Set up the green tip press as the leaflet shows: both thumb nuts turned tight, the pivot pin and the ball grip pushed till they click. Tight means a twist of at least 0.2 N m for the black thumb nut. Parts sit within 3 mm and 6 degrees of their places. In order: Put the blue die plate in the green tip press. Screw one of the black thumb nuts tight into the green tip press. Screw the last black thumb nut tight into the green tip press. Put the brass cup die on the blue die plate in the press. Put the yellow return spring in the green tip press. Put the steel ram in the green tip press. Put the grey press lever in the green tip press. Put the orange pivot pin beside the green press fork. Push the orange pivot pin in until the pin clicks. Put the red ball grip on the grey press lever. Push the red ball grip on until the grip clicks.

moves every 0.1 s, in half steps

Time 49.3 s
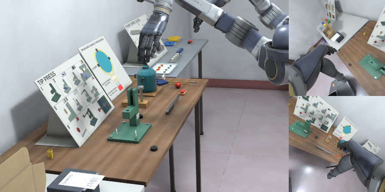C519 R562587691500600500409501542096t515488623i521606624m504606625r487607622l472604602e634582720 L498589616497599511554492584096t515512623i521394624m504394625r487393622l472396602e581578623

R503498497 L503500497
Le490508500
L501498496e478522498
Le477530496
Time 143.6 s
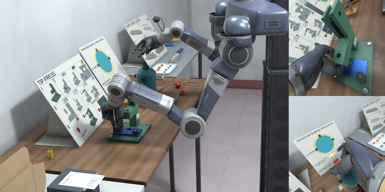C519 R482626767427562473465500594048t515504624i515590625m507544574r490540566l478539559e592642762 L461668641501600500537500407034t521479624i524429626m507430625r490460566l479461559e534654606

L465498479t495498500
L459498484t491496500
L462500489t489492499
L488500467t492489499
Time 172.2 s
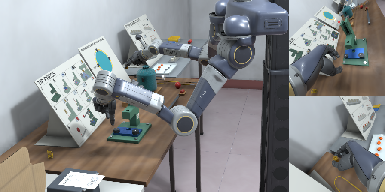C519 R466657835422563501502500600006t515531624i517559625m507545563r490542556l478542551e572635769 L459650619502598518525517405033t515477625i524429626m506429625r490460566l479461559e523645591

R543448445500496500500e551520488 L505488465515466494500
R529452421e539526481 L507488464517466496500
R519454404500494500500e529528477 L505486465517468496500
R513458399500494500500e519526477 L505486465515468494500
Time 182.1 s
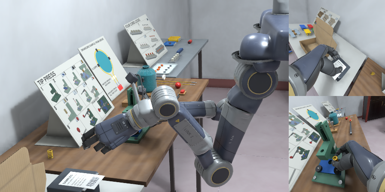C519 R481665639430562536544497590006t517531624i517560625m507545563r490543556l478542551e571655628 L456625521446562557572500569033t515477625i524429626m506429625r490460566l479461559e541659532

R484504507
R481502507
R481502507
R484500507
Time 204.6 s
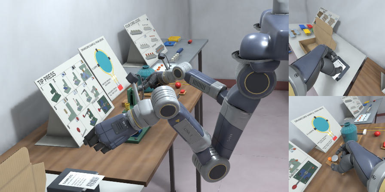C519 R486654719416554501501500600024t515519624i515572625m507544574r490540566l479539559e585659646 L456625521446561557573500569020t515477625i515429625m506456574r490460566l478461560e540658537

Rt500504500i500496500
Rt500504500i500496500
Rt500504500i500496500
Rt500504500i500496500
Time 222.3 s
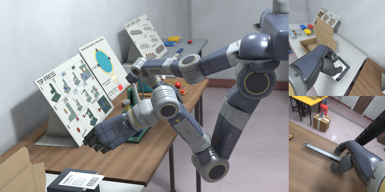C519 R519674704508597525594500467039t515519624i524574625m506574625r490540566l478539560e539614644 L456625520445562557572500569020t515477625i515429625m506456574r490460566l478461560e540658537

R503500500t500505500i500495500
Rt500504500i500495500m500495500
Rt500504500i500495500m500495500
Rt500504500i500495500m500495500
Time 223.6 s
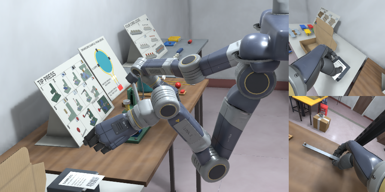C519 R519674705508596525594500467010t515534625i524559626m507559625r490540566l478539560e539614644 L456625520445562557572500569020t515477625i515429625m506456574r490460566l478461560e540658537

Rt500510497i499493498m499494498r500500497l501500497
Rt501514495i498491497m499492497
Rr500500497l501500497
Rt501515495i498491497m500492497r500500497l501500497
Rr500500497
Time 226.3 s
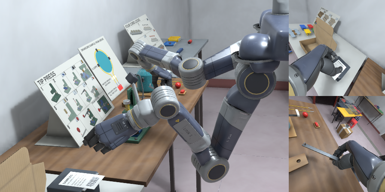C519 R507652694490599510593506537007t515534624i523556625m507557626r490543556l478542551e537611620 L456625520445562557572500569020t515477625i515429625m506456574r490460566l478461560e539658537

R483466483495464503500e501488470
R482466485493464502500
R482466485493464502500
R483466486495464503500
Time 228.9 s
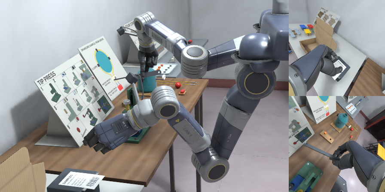C519 R489626679489597477512524596007t516535624i524557626m506557625r490543556l478542551e537596606 L456625520445562557572500569020t515477625i515429625m506456574r490460566l478461560e540658537

R482480475493464502500e498476499
R482484475493464502500
R483486473493464502500
R483490470493464505500
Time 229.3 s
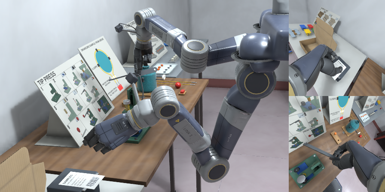C519 R485622673496595470485529594007t516535624i524557626m506557625r490543556l478542551e537591605 L456625520445562557572500569020t515477625i515429625m506456574r490460566l478461560e540658537

R483494468493464505500t501515495i499491497
R484496466493464502500
R485500464493464502500e504484493
R485504462492464504500
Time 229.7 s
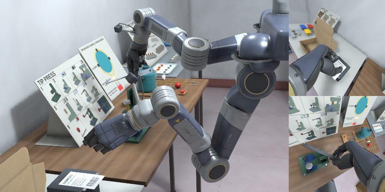C519 R481622665503593465459533585007t516534624i525556626m506557625r490543556l478542551e537589603 L456625520445562557572500569020t515477625i515429625m506456574r490460566l478461560e540658537

R486508460492464504500
R486510457495464503500
R486512457495464503500
R486512457492464504500
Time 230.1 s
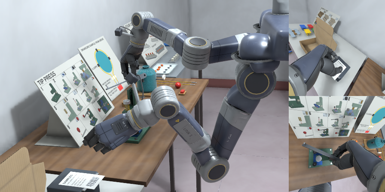C519 R478625656511592462436536568007t516534624i525556626m506557625r490543556l478542551e538588601 L456625520445562557572500569020t515477625i515429625m506456574r490460566l478461560e540658537

R486512457492464504500
R486512457493464502500
R485512459493464502500e500492503
R488510464495468503500
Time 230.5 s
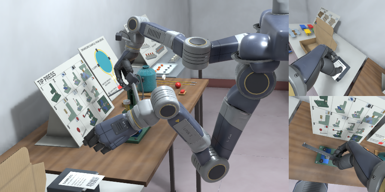C519 R474628646521590462420538546007t516534624i525556626m506557625r490543556l478542551e538588601 L456625520445562557572500569020t515477625i515429625m506456574r490460566l478461560e540658537

R491508470495474503500
R495506478496482502500
R497502487497490500500
R501498496499496502500
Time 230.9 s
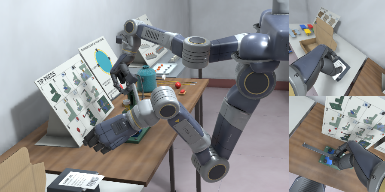C519 R472630641526589462413538532007t516534624i525556626m506557625r490543556l478542551e538587601 L456625520445562557572500569020t515477625i515429625m506456574r490460566l478461560e540658537

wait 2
R502498501
hold
R503498503
hold
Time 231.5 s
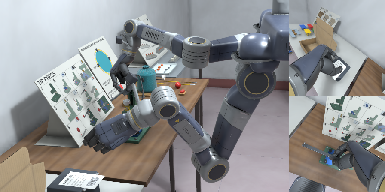C519 R472630640525589462413538532007t516534624i525556626m506557625r490543556l478542551e538587601 L456625520445562557572500569020t515477625i515429625m506456574r490460566l478461560e540658537

hold
hold
R503498503502500501500
R503498503505500504500i497491496
R503498503506500505500
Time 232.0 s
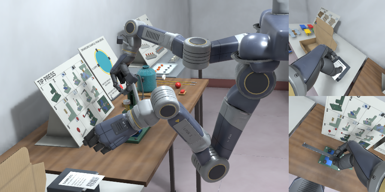C519 R472630641524590465412536532007t515534624i524556626m506557625r490543556l478542551e538588601 L456625520445562557572500569020t515477625i515429625m506456574r490460566l478461560e540658537

R503498503506500505500
R502502501
R502506501
R500504503502500501500
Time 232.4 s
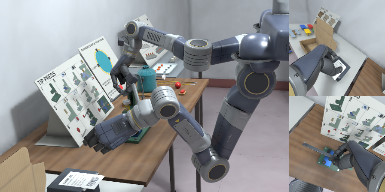C519 R472631641522592467412533533007t515534624i524556626m506557625r490543556l478542551e539589599 L456625520445562557572500569020t515477625i515429625m506456574r490460566l478461560e540658537

R499500504502500504500
R497498503
R497498503501500506500
R502500501504500517500
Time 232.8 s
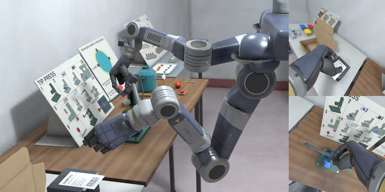C519 R471631642519593467411530534007t515534624i524556626m506557625r490543556l478542551e539590599 L456625520445562557572500569020t515477625i515429625m506456574r490460566l478461560e540658537

R508502499510500526500
R513502497511500530500t500515495m500494497e525520454
R513504497510500529500e526518456 Le501502496
R513506497506500524500e521520468
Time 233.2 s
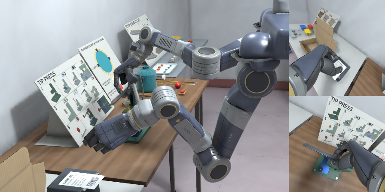C519 R472633641497597475407506535007t515534624i524556625m506557625r490543556l478542551e544594589 L456626520445561557572500569020t515477625i515429625m506456574r490460566l478461560e541658537

R511508499506500518500e518520476 L503500503
R510506500504500514500e514510480
R508510499504500508500 Le496502499
R507506501502500507500
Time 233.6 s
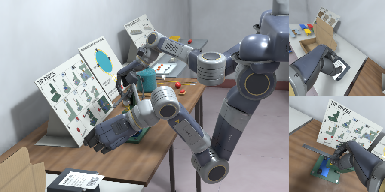C519 R472635641488597478406497535007t515534624i524556625m507557625r490543556l478542551e548597584 L456625520445562557572500569020t515477625i515429625m506456574r490460566l478461560e539659537

R507506501
R504508501
R503506503
hold
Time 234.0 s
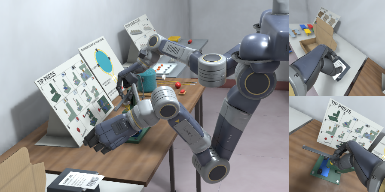C519 R473637641487597478406496535007t515534624i524556625m507557625r490543556l478542551e549598583 L456626520445562557572500569020t515477625i515429625m506456574r490460566l478461560e540658537

R503500505
hold
R505500507
hold
R505498507
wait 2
R503498503
hold
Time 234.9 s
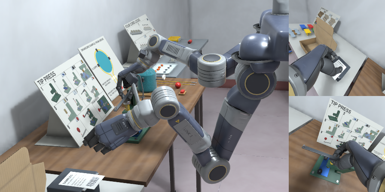C519 R473637641487597478406496535007t515534624i524556625m507557625r490543556l478542551e548599583 L456626520445561557572500569020t515477625i515429625m506456574r490460566l478461560e540658537

hold
hold
hold
R503498503
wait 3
Rt501509497i499495498m499496498
Rt500502500i500499500m500499500
Rt500499500i500501500m500501500
Rt500498500i500503500m500503500
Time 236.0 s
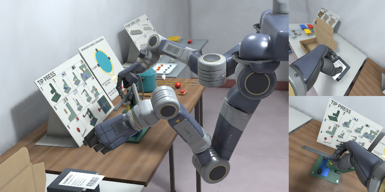C519 R473637641487597478406496535010t515533625i524557626m507558626r490543556l478542551e548599583 L456626520445561557572500569020t515477625i515429625m506456574r490460566l478461560e540658537

R503500500t500497500i500504500m500504500
Rt500494500i500507500m500507500r500499501l500499501
Rt500494500i500509500m500508500r500499502
Rr500498506l501498505
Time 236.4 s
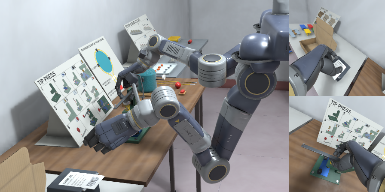C519 R473637641487597478406496535024t515527625i524565625m507566625r490542557l478541552e549599583 L456626520445561557572500569020t515477625i515429625m506456574r490460566l478461560e540658537

Rm500503500r500499504l501499503
Ri500501500r500498504l501498506
R503494503r500498503
R506484508r500499503l500499504
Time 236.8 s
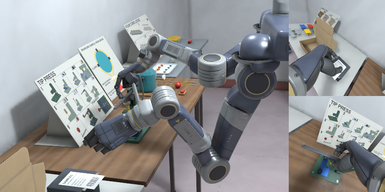C519 R473636641488597478406496535027t515526625i524568625m507568626r490540562l479539557e548599583 L456626520445561557572500569020t515477625i515429625m506456574r490460566l478461560e540658537

R508474512r500500502
R508466512r500500502
R508462512t500501500r500500502
R508462509r500501501
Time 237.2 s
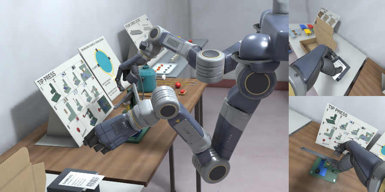C519 R474628643487597478406496535027t515526625i524568625m507568626r490539565l478539559e547595585 L456626520445561557572500569020t515477625i515429625m506456574r490460566l478461560e540658537

R506470508r500501501
R503480505
R503488503
hold
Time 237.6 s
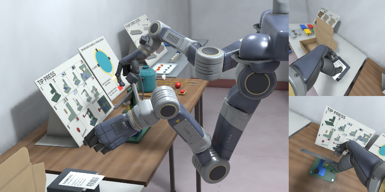C519 R475625644487597478406496535026t515527625i524568625m507568626r490540566l478539559e546593586 L456626520445561557572500569020t515477625i515429625m506456574r490460566l478461560e540658537

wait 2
Rt500497500i500504501m500498499
Rt500487502i498515503m499486489
Rt500473501i497528501m499478472
Rt500468499i494530498m499478460
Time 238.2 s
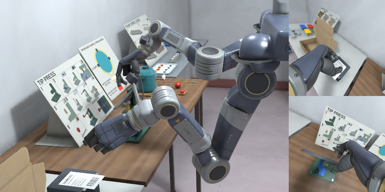C519 R475625644487597478406496535034t515519626i523578628m506559619r490540566l478539559e546593585 L456626520445561557572500569020t515477625i515429625m506456574r490460566l478461560e540658537

Rt500474497i494523496m501492464
Rt500485497i494512497m501498481
Ri497504498m501499492
Rm500499495
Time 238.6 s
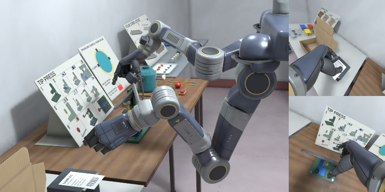C519 R475625644487597478406496535071t515488623i515605624m506543579r490540566l478539559e546593585 L456626520445561557572500569020t515477625i515429625m506456574r490460566l478461560e540658537

hold
R503498503t500503501i500498501
R503498518496502502500t500513501i500484502e492488509
R505500544493508505500t500516501i500482502
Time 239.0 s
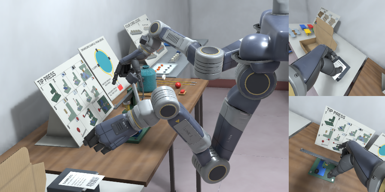C519 R475625646487597477407496536065t515492624i515601625m506543574r490540566l478539559e546592586 L456626520445561557572500569020t515477625i515429625m506456574r490460566l478461560e539659537

R507504570488512508500
R507506592483516512500t500511500i500490500
R508508600481518513500t500504500i499500500e463486573
R508508603481520513500t500507500i500495500m500500499r500500499
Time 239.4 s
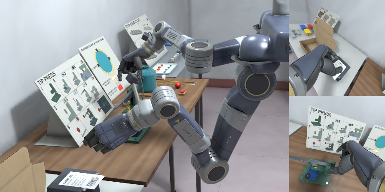C519 R475626664477592469412494546041t515508624i515585626m506543574r490540566l478539559e539590599 L456625521445562557572500569020t515477625i515429625m506456574r490460566l478461560e539658537

R508510600481520513500m500501500r499500500
R509518599481518513500t500504500i500497500r500500501
R508526597483518512500t500504500i500496500m500500501r500500501e481502586
R509534596483518512500t500501500i500498500e489506585
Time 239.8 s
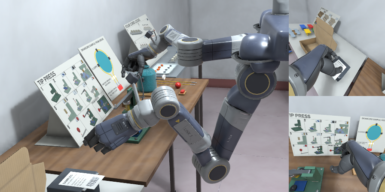C519 R476630685464584460420494559036t515512624i515582626m506544574r490540566l478539559e534590618 L456626520445562557572500569020t515477625i515429625m506456574r490460566l478461560e540658537

R508540590484518513500t500507499i500492499m500500498r500500498l501500499e494514583
R508550587485518511500t500501500i500498500m500500499r500500499l501500500
R506554583485516511500t500507499i500492499m500500498r500500499l500500499
R506558580485516511500t500498500i500503500m500500501r500500501l500500501
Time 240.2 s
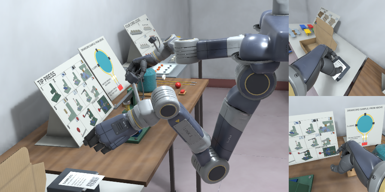C519 R477639702453576456427495569030t515516624i515577625m506544573r490540565l479539559e534595636 L456625521445562557572500569020t515477625i515429625m506456574r490460566l478461560e539659537

R507560579485516511500i500503500e516528581
R507560579487516510500
R507554573488516508500
R506546562488514508500
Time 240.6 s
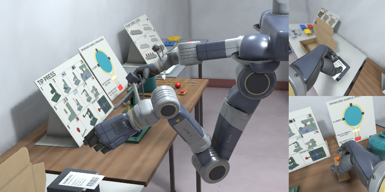C519 R478653722441566454437498578032t515515624i515579625m506544574r490540566l479539560e538601653 L456625521445562557572500569020t515477625i515429625m506456574r490460566l478461560e540658537

R503534547492510506500
R504522529495508503500
R503510515
R502502504
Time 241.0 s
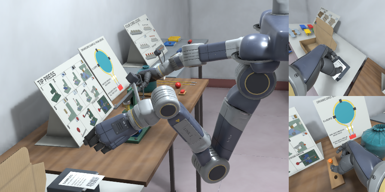C519 R478659730436562454441500581032t515514624i515579625m506544574r490540566l479539560e543605661 L456625521445562557572500569020t515477625i515429625m506456574r490460566l478461560e540658537

hold
hold
hold
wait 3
R500498497
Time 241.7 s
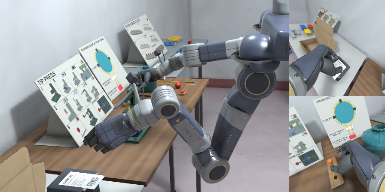C519 R478659730436562454442500581032t515514624i515579625m506544574r490540566l479539560e543605661 L456625521445562557572500569020t515477625i515429625m506456574r490460566l478461560e540658537

hold
hold
R500500497t500501500i500499500
R493508489499500502500t500505500i500495500
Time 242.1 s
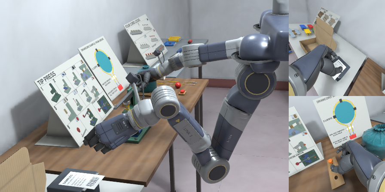C519 R477659729436562454442500581031t515515624i515579625m506544574r490540566l479539560e542605661 L456625521445562557572500569020t515477625i515429625m506456574r490460566l478461560e540658537

R485516480
R479520478t500505500i500495500
R478518482t500504500i500495500
R485514487i500495500
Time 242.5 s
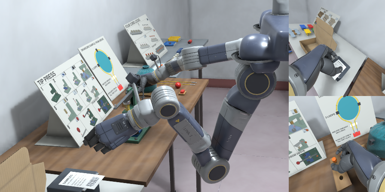C519 R473663725436561454441500581023t515520624i515573625m506544574r490540566l479539560e542608659 L456625521445562557572500569020t515477625i515429625m506456574r490460566l478461560e540658537

R490510490t500503500i500495500
Rt500503500i500495500
Rt500503500i500495500
Rt500503500i500495500
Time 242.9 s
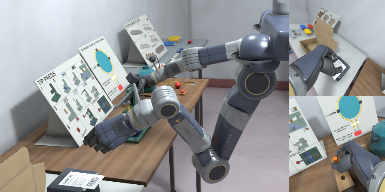C519 R471665724436561454442500581016t515524624i516567626m506544574r490540566l479539560e542609658 L456625521445562557572500569020t515477625i515429625m506456574r490460566l478461560e540658537

Rt500503500i500495500
Rt500503500i500495500
Rt500503500i500494500
Rt499504500i500494500
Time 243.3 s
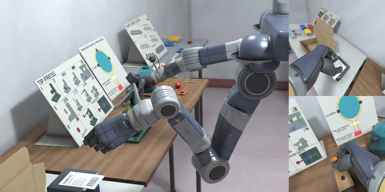C519 R471665724436561454442500581010t515527624i516560626m506544574r490540566l479539560e542609658 L456625521445562557572500569020t515477625i515429625m506456574r490460566l478461560e540658537

Ri500494500
Rt500504500i501494500
Rt501503499i501495498
Rt501509498i502490496m500500498r500500498l500501498
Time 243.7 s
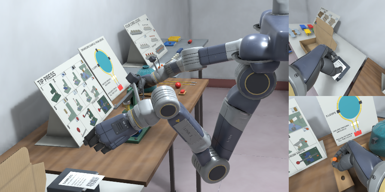C519 R471664724436561454442500581007t515528624i516557626m506544574r490540566l479539560e542609659 L456625521445562557572500569020t515477625i515429625m506456574r490460566l478461560e540658537

Rt502516495i503484493m500500497r500500497l501500497
Rt502517495m500500497l501500497
Rt502518495i503484494m500500497r500500497l501501497
Rm500500497r500500497l501500497
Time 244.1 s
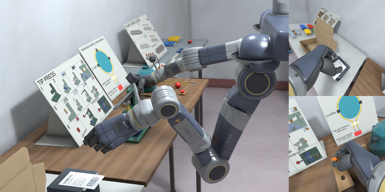C519 R471665724436561454442500581005t515530624i518557626m506544570r490540562l479540556e542609658 L456625521445562557572500569020t515477625i515429625m506456574r490460566l478461560e540658537

Ri502483493m500500497r500500497l500500498
Rt502516495m500500497r500500497l500500498
hold
Rm500500497r500501497l500501498
hold
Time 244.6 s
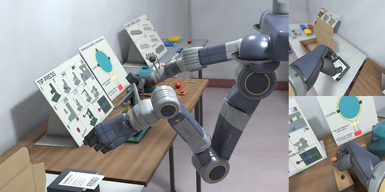C519 R471665724436561454442500581005t515530624i518557626m506544567r490540559l479540553e542609658 L456625521445562557572500569020t515477625i515429625m506456574r490460566l478461560e540658537

Rt503516495m500500497l500501498
R501496498r500501499
R501488498e499488502
R503474497t503516495m500501499r499501499l500501499
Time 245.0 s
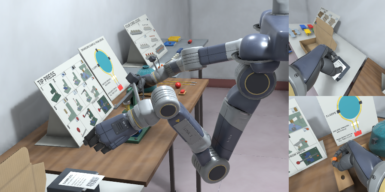C519 R471664724436561454442500581005t515530624i518557626m506544564r490541557l478541551e542607658 L456625521445562557572500569020t515477625i515429625m506456574r490460566l478461560e540658537

R509460489505496504500
R514456480511492506500
R521466465518486510500r500502499
R530480455523482514500
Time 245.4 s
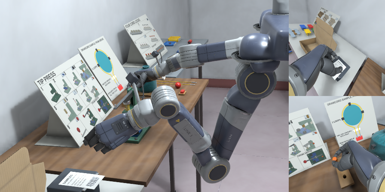C519 R473656721436562455438494579006t516530624i518557626m506545563r490542556l478542551e539604653 L456625521445562557572500569020t515477625i515429625m506456574r490460566l478461560e540658537

R534488450526480516500
R533490447527478515500e492504472
R533490447527478515500e495508475
R532488449526478516500t504516495e498514475
